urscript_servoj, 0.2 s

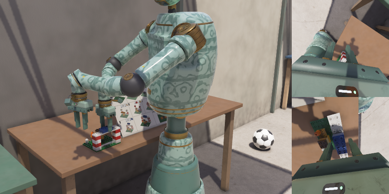R joints 53 23 -89 95 81 -94 -106, 357 -72 107, -1 1 -100, -49 87 1, 51. L joints 60 20 -71 79 94 -111 -49, 486 107 201, 0 1 -100, 67 -74 -1, 34. Torso joints 458. Base. Camera 523 1389 692, -24 -93 -28, -97 25 -1
servoj([0.9242, 0.4045, -1.5619, 1.6580, 1.4079, -1.6437, -1.8494]) # right
rq_move(138) # right
servoj([1.0460, 0.3482, -1.2369, 1.3789, 1.6475, -1.9289, -0.8476]) # left
rq_move(176) # left
set_torso([0.458])
set_base([0.000, 0.000, 0.0000])

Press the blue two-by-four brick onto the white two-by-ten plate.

servoj([0.9248, 0.4037, -1.5615, 1.6558, 1.4120, -1.6446, -1.8504]) # right
servoj([1.0451, 0.3481, -1.2371, 1.3788, 1.6463, -1.9282, -0.8480]) # left
set_base([0.000, 0.000, 0.0001])
